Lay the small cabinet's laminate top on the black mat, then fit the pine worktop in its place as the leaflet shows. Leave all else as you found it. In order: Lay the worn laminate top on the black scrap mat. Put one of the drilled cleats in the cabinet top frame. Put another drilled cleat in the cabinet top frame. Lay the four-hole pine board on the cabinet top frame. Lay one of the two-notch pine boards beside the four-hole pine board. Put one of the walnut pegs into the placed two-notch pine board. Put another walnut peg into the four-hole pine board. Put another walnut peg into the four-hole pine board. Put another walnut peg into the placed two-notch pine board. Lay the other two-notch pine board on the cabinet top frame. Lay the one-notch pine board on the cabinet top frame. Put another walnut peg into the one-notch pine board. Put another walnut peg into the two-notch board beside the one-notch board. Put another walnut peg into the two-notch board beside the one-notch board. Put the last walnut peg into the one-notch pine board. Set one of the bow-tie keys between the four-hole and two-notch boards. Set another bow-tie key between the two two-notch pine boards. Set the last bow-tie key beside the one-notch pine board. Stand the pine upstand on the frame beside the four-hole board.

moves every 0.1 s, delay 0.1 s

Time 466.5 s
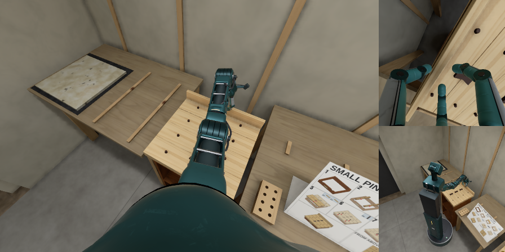C555 R546656396504600503451505413050t500467652i529517653m472516652e518606315

R500494500
hold
hold
hold
R498491494500502501500t500494500i505503500m495503500
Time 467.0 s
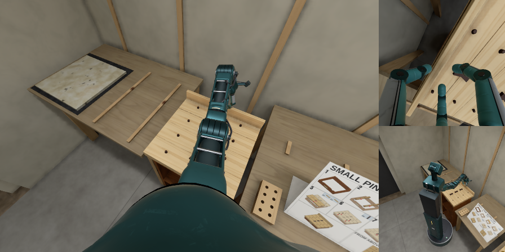C555 R546653396504600503451505413050t500467652i529517653m472516652e518605316

R495481486500503501500t500489500i510506500m490506500
R493473478500503501500t500485500i513508500m486508500
R491468473500503501500t500483500i515509500m485509500
R492469473t500483500i516509500m484509500
R494474476500499500500t500483500i516509500m484509500
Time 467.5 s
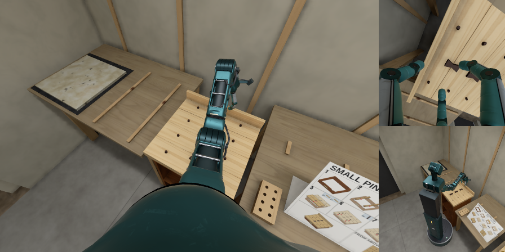C555 R542640386503600504447505416087t500448653i545526653m456526653e517612312

R497482483499497499500t500483500i516509500m484509500
R499490490498497499500t500483500i515509500m484509500
R500495495t500483500i515509499m485509499
R500497498499498500500i511506499m489506499
Rt500494499
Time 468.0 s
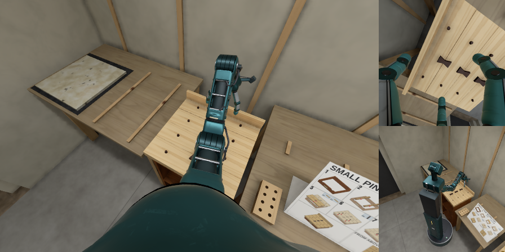C555 R541633379504600504450505414144t500419653i570540653m431540653e516615310

Rm498501500
Rt500499500
hold
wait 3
R500500501
hold
